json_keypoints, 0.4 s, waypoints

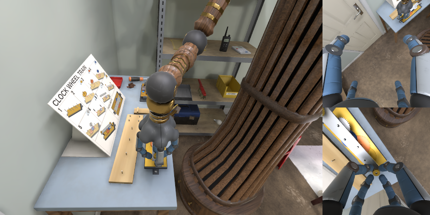R 582 111 77, 0 0 -100, 20 98 0, 31, tips 0 -25 179, 24 0 179, 0 25 179, -24 0 179. L 427 566 582, 49 -16 -86, -27 -96 2, 195, tips 0 110 179, 110 0 179, 0 -110 179, -110 0 179. Camera 720 447 575, -31 -73 -61, -94 35 6
{"right": {"points": [581.6, 111.5, 196.5, 576.9, 86.6, 76.6, 587.2, 136.0, 76.5], "thumb": [0.0, -24.8, 179.0], "index": [24.4, 0.0, 178.6], "middle": [0.4, 25.3, 179.2], "ring": [-24.3, 0.1, 179.0]}, "left": {"points": [367.9, 584.7, 684.7, 397.2, 462.4, 583.9, 456.2, 669.5, 579.7], "thumb": [0.0, 109.8, 178.8], "index": [109.9, 0.0, 178.8], "middle": [0.0, -109.9, 178.8], "ring": [-109.9, 0.0, 178.8]}}

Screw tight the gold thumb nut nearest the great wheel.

{"right": {"points": [582.6, 110.1, 197.4, 596.9, 90.3, 77.3, 568.1, 131.1, 77.5], "thumb": [0.0, -24.9, 179.1], "index": [24.4, 0.0, 178.2], "middle": [0.4, 25.1, 179.2], "ring": [-24.6, -0.3, 178.6]}, "left": {"points": [367.4, 584.3, 684.9, 396.8, 462.1, 584.0, 455.8, 669.2, 580.2]}}
